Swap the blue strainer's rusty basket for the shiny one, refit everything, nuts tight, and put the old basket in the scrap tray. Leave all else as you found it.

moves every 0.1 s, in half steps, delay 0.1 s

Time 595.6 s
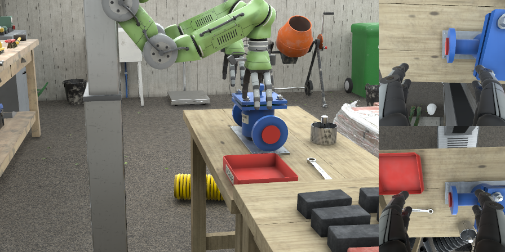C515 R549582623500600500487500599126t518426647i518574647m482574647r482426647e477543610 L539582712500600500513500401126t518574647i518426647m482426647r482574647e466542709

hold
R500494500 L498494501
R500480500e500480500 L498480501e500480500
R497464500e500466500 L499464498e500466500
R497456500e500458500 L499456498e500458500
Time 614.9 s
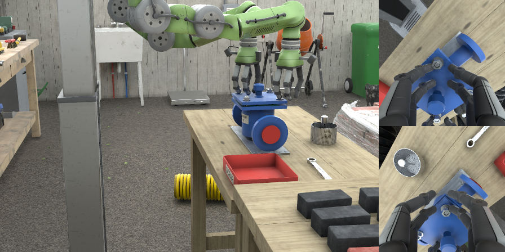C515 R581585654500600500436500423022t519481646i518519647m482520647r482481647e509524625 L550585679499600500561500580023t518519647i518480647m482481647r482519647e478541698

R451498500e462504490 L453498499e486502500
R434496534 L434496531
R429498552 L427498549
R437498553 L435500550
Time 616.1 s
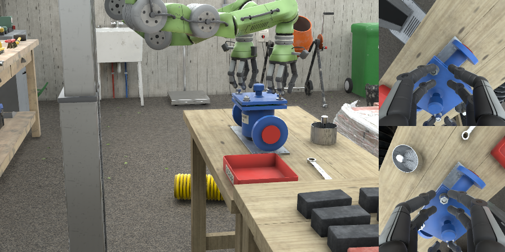C515 R573580658500600500423500436022t519481646i518519647m482519647r482481647e503523624 L547580687499600500575500567022t518519647i518481647m482481647r482519647e474539701

R431496458500598500500 L549494529499596498500
R427500468500602500500 L559498518502600499500
R423502488500602500500 L563498503502600499500
R421504506500602503500 L560500492502600499500
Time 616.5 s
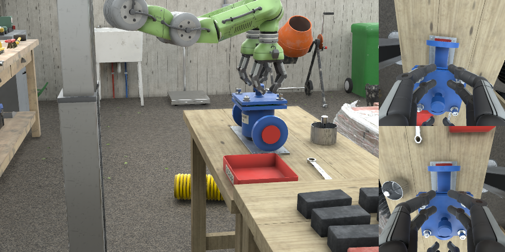C515 R558579651501600500400501504022t519481646i518519647m482519647r482481647e489530618 L559580691499600500600501501022t518519647i518481647m482481647r482519647e485533701

R421506523500596503500 L550504485500596497500
R426512534500586503500 L538510481499586498500
R451524527501556502500 L519524485499556498500
R476534512501524502500 L504532492499524498500
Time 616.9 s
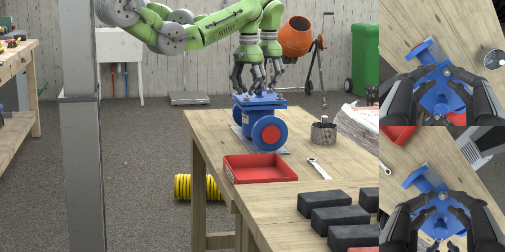C515 R544582656501600500419501559022t519481646i518519647m482519647r482481647e480536616 L568582688499600500584501445022t518519647i518481647m482481647r482519647e492530699

R492526503 L499524498
hold
hold
L497500500
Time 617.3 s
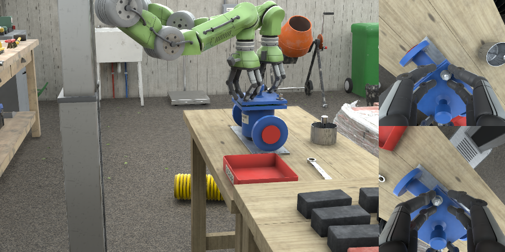C515 R544586657500600500421500561022t519481646i518519647m482519647r482481647e480538616 L568586688500600500582500443022t518519647i518481647m482481647r482519647e492531699

R501498504 L500500503
R517498527 L514498527
R536498545 L532496549
R544496528 L542498532
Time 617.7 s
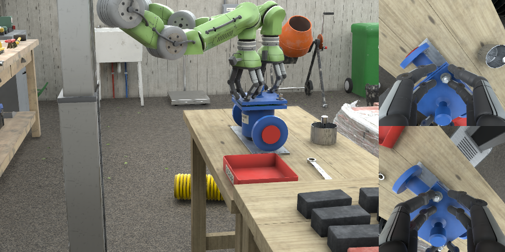C515 R547586661500600500421500561027t519477647i518519647m482519647r482481647e485537619 L571585692500600500582500443022t518519647i518481647m482481647r482523648e495530701

R537498496t499505499 L536500499
R503498462 L504500463
R465496439 L468498440
R445496428t500499500 L446496426
